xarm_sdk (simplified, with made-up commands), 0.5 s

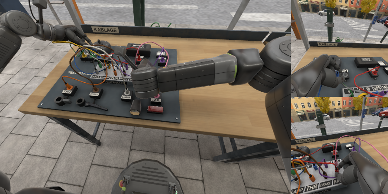R 517 113 70, 36 56 -74, 88 -47 7, 0, tips 15 36 124, 17 57 126, 7 45 64, -10 43 57, -22 41 52. L 615 342 130, 13 -65 -75, -98 -19 0, 2, tips 15 -34 125, 16 -59 125, 6 -44 74, -10 -40 66, -21 -39 59. Base. Camera 149 12 419, 57 9 -82, 12 -99 -2
right.set_servo_cartesian([516.9, 112.9, 69.8, 174.3, -41.7, 65.9])
right.set_gripper_position(3)
right.move_thumb(15.1, 35.8, 124.0)
right.move_index(17.3, 57.0, 125.6)
right.move_middle(6.8, 45.1, 63.7)
right.move_ring(-10.0, 42.9, 56.9)
right.move_little(-21.9, 41.4, 51.6)
left.set_servo_cartesian([615.1, 341.8, 130.3, -179.9, -41.8, -78.9])
left.set_gripper_position(19)
left.move_thumb(15.3, -34.3, 124.7)
left.move_index(15.7, -59.2, 125.4)
left.move_middle(6.3, -43.7, 74.2)
left.move_ring(-10.0, -40.1, 66.3)
left.move_little(-20.9, -38.8, 59.4)
base.move(0.0, 0.0, 0.0)

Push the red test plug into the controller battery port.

right.set_servo_cartesian([515.0, 112.3, 60.2, 173.1, -42.1, 66.0])
right.set_gripper_position(0)
right.move_thumb(16.9, 57.9, 115.6)
right.move_index(19.8, 34.7, 115.9)
right.move_middle(6.8, 45.1, 62.8)
right.move_ring(-10.0, 42.9, 56.0)
right.move_little(-21.6, 41.8, 51.3)
left.set_servo_cartesian([615.1, 341.8, 129.6, -179.9, -41.8, -78.8])
left.move_thumb(15.2, -34.1, 124.7)
left.move_index(15.5, -59.5, 125.5)
left.move_middle(6.3, -43.6, 74.0)
left.move_ring(-10.1, -39.5, 65.8)
left.move_little(-21.4, -38.8, 59.0)
